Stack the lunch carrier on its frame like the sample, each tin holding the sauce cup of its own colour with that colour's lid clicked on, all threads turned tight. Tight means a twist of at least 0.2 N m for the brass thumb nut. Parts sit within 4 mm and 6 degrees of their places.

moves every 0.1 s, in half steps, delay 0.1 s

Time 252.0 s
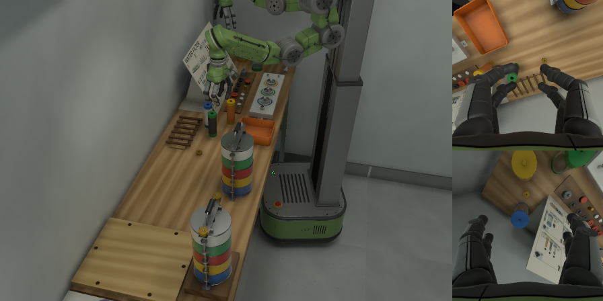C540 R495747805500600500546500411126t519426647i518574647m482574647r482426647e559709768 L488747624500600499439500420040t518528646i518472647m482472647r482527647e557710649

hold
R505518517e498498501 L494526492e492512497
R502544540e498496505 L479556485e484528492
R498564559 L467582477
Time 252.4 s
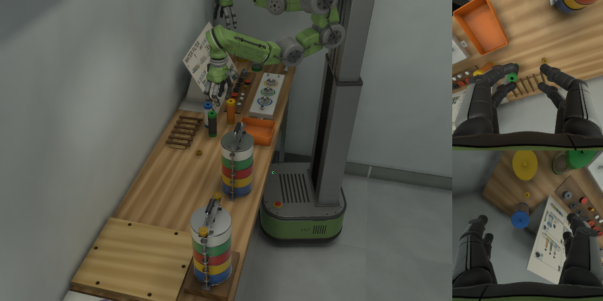C540 R496750807500600500546500411126t519426647i518574647m482574647r482426647e559708769 L488751623500600500439500420040t518528646i518472647m482472647r482527647e555713648

R499572570 L461600473
R501562560 L460608471
R504542542 L462606470
R507520521 L464604470
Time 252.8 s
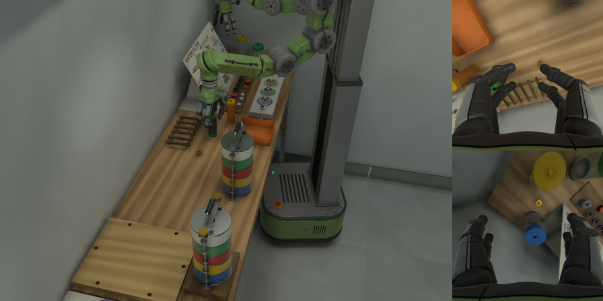C540 R495764820501600499546499411126t519426647i518574647m482574647r482426647e556713774 L479773617501600500439501420039t518528646i518472647m482472647r482527647e548723645

L465602469
R504498498 L473580477
L480554484
L490528491
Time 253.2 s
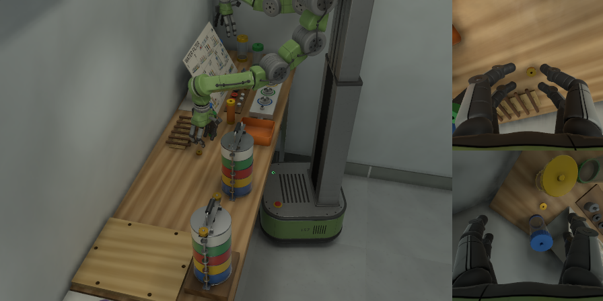C540 R496765822500600500546500411126t519426647i518574647m482574647r482426647e556714775 L472792612501600500439501420039t518528646i518472647m482472647r482527647e542726641

L499508498501502502500
hold
hold
R503504501498502505500 L502516499t500498500i500503500m500503500r500497500e498490501
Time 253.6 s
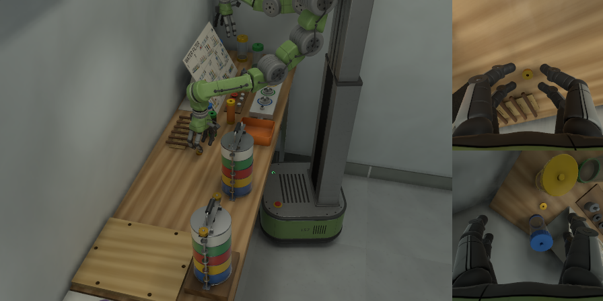C540 R496765822500600500546500411126t519426647i518574647m482574647r482426647e556714775 L471795611500600501439501421039t518528646i518472647m482472647r482527647e542726641

R503510501496504510500 L500534500t500496500i500505500m500505500r500495500
R503520501494506511500 L501538502498498501500t500496500i500505500m500505500r500495500
R502530499494504511500 L503536501t500496500i500505500m500505500r500495500
R501536502497502508500 L503530501t500496500i500505500m500505500r500495500
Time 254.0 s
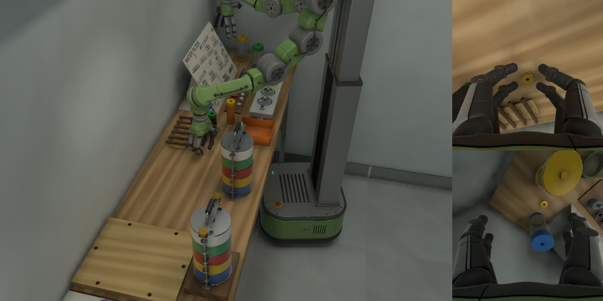C540 R496769822494600497543500410126t519426647i518574647m482574647r482426647e559717774 L471801611500600500439500420031t518524646i518477647m482476647r482523647e541726641

R503542501 L503524501t500496500i500505500m500505500r500495500
R502546499 L503514501501500502500t500496500i500505500m500505500r500495500
R502548499 Lt500496500i500505500m500505500r500501500
R502548499 Lt500496501i500505500m500501500r500501500
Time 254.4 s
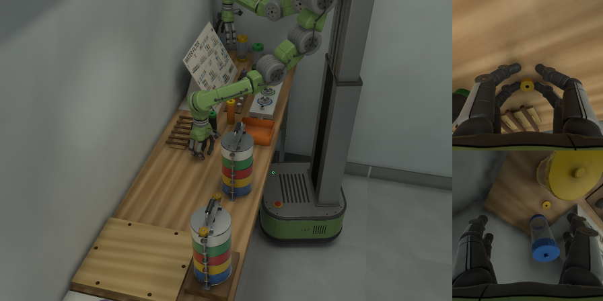C540 R496779822491600496542500409126t519426647i518574647m482574647r482426647e559721774 L471806611499600500439500420020t518518646i518483647m482481647r482518647e541726641

R502548499 Lt500496501i500506500
R502546499 Lt500495500i500506500
R502544499 Lt500494500i500506500
R504540498 Lt500494500i500506500
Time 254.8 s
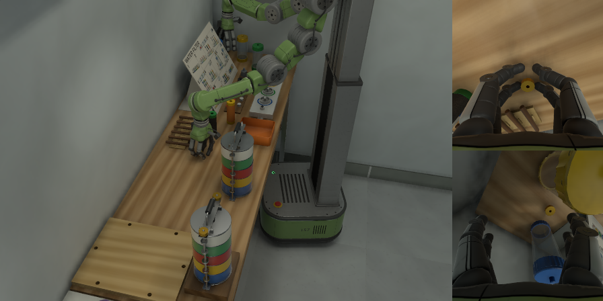C540 R496789822491600496543500410126t519426647i518574647m482574647r482426647e559724774 L471806611499600500439500420007t518513647i518489647m482481647r482520647e541726641

R503534501 Lt500494500i500506500
R503528501 Li500502499m500502499r500498499
R502522499 Lt500497498i500505497m500507498r500493498
R502514499 Lt500494496i500511494m500513496r500487496
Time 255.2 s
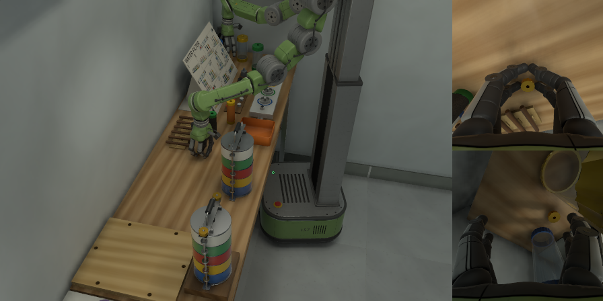C540 R496797822491600496542500409126t519426647i518574647m482574647r482426647e559726774 L471806611499600500439500420000t518507647i518493647m482482647r482520647e541726641

R502508499 Li500510495m500512496r500488496
R502504499 Lt500498499i500504498m500505498r500495498
hold
Lt500498499
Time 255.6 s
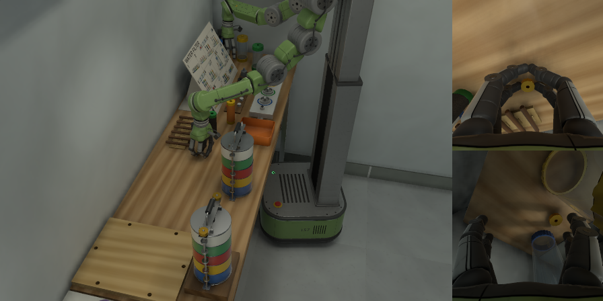C540 R496799822491600496542500409126t519426647i518574647m482574647r482426647e559726774 L471806611499600500439500420000t518507646i518495646m482483647r482519646e541726641

hold
hold
Lt500498499i500503499
hold
L500498500
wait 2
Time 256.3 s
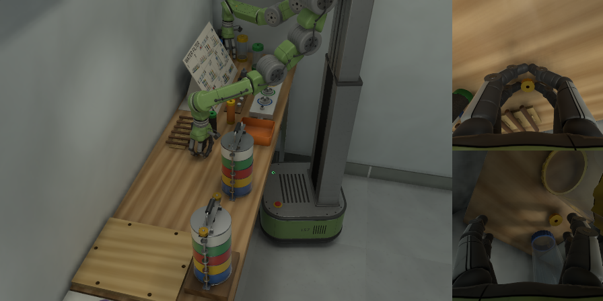C540 R496799822491600496543500409126t519426647i518574647m482574647r482426647e559726774 L471806611499600500439500420000t518507646i518494646m482483646r482519646e541726641

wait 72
R503512501
R503526501
R502528499
R500522500500500500500
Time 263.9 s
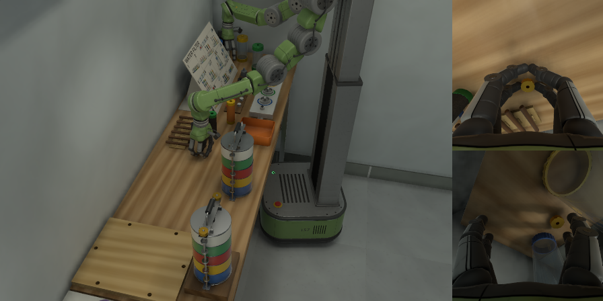C540 R496802822491600496543500409126t519426647i518574647m482574647r482426647e558727775 L471806611499600500439500420000t518507646i518494646m482483646r482519646e541726641

R500514500
R502508499
hold
hold
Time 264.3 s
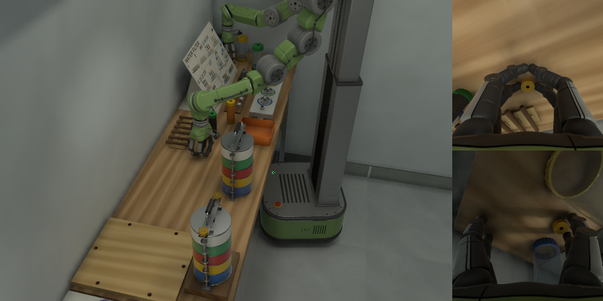C540 R496806822492600496543500410126t519426647i518574647m482574647r482426647e558728775 L471806611499600500439500420000t518507646i518494646m482483646r482519646e541726641

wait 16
Rt500504500i500496500m500496500r500504500
Rt500510500i500491500m500490500r500509500
Rt500511500i500489500m500489500r500511500
Rt500510499i500490499m500490499r500510499
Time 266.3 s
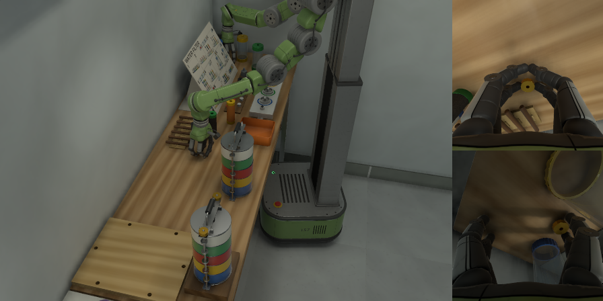C540 R496805822492600496543500410117t519433647i518567647m482566647r482433647e558728775 L471806611499600500439500420000t518507646i518494646m482483646r482519646e541726641

Rt500507499i500490499m500490499r500510499
R501500502t500506500i500489500m500489500r500511500
R500500504t500505500i500488500m500488500r500512500
R499498507t500506500i500488500m500488500r500512500
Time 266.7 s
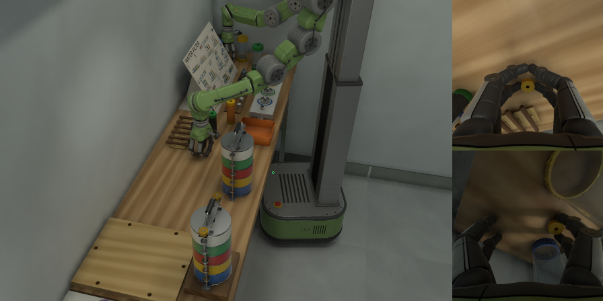C540 R495806822492600496543500410095t519443647i518554647m482553647r482447647e558727775 L471806611499600500439500420000t518507646i518494646m482483646r482519646e541726641

R499498507t500508500i500488500m500488500r500512500
R499498507t500508500i500488500m500488500r500512500
R499500507t500509500i500488500m500488500r500512500
R499500507t500509500i500488500m500488500r500512500
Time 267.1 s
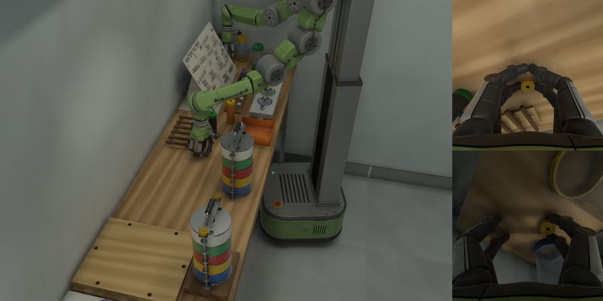C540 R495805824492600496543500410071t519453647i518540647m482539647r482462647e557727777 L471806611499600500439500420000t518507646i518494646m482483646r482519646e541726641

R499500507t500509500i500490500m500495500r500505500
R499500507t500510500i500495500m500495500r500505500e492490508
R499500507t500512500i500496500
R499500507t500503500i500493499m500492499r500508499
